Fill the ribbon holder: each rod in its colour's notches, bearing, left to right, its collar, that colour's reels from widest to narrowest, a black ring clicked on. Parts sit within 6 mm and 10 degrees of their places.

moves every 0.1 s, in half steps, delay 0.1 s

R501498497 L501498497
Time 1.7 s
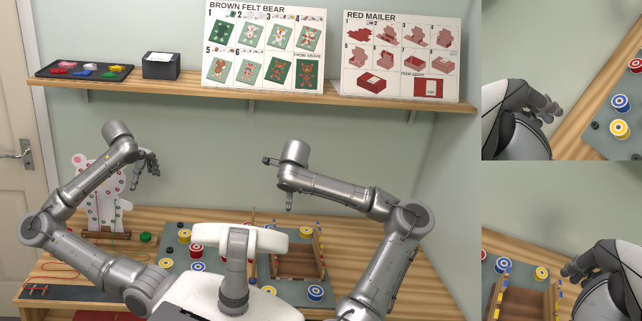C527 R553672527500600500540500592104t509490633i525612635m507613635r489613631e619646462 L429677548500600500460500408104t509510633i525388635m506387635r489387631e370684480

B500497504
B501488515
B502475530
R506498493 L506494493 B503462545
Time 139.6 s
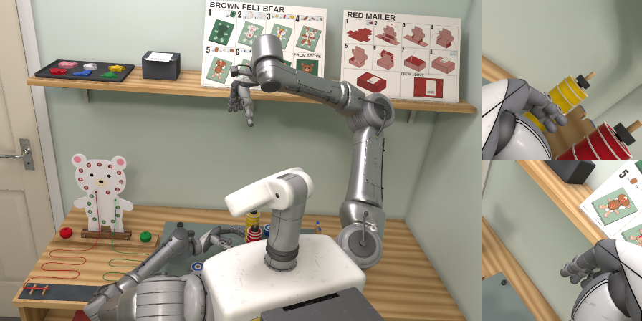C527 R506604528500600500462500593104t509490633i525612635m507613635r489613631e596592512 L514733544599507484484501401072t511493634i525406635m507405635r489456571e424722446

hold
L516500496
L534502494
L546502491
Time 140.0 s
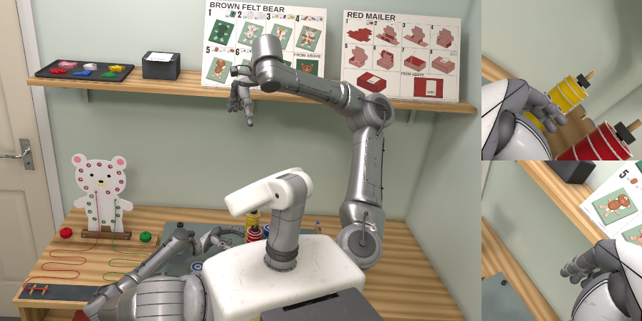C527 R505604528500600500462500593104t509490633i525612635m507613635r489613631e596592512 L514733543598507484484501401072t511493634i525406635m507405635r489456571e424722447

L546502491t500499500i500502500m500502500
L542502493t501496500i500506500m500505500
L536502493t501492500i500509500m500508500
L522500496t502490500i500510500m500510500
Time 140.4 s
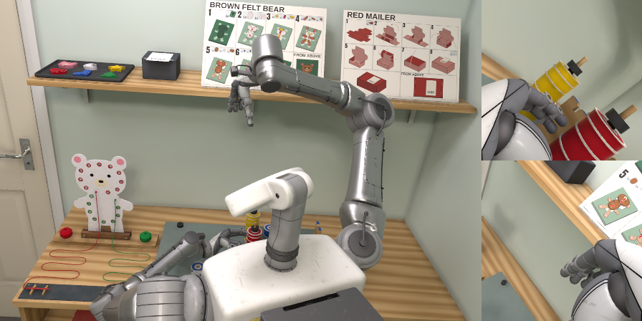C527 R506604528500600500462500593104t509490633i525612635m507613635r489613631e596592512 L524734542598507484484501401068t512492634i525408635m507407635r489456571e427723448

Lt502490500i500506500m500511500
L501498497t501492500i500505500m500505500
Lt500501500i500501500m500501500
Lt500494499i500503500m499504499r500500499
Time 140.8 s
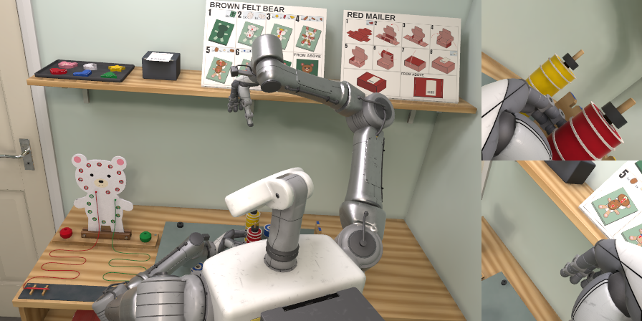C527 R506604528500600500462500593104t509490633i525612635m507613635r489613631e596592512 L526734542598507484484501401050t513483634i525417635m507417636r489456571e428723449

Lt501485497i499507499m499508497r500500497
Lt501478496i499510499m499511497
Lt501480496i499510498r500500497
L499494498t501479496i499512498m500513497r500500497
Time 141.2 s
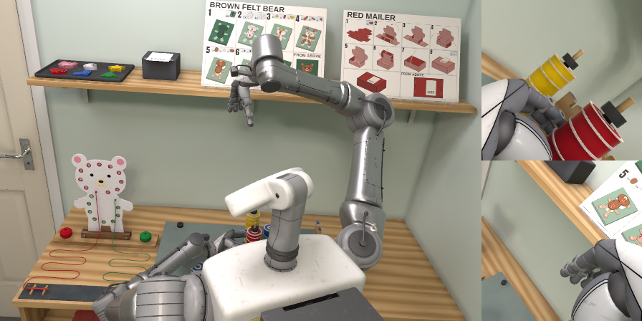C527 R506604528500600500462500593104t509490633i525612635m507613635r489613631e596592512 L526734542598507484484501401048t513481634i525418635m507417635r489456568e428723449

L499478498t501479496r500500497
L499460498t501479496m500513497r500500497e476468515
L499444498500502506500t501478496i499510498r500499497e462444529
L501436497503506514500t501478496r500499497e457422540
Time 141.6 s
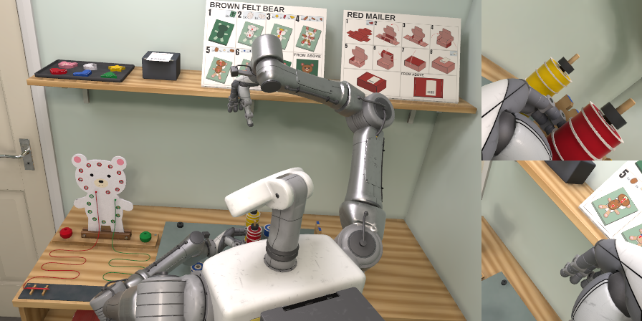C527 R506604528500600500462500593104t509490633i525612635m507613635r489613631e596592512 L526730542598507484484501401047t513481634i526419635m507418635r489456565e426720450

L502428499505510524500t501478496r500499497e454390554
L502426499507512529500t501478496e457364561
L506432500509514535500t501478496r500499499e469358561
L510442498510512537500t501478496r499498499
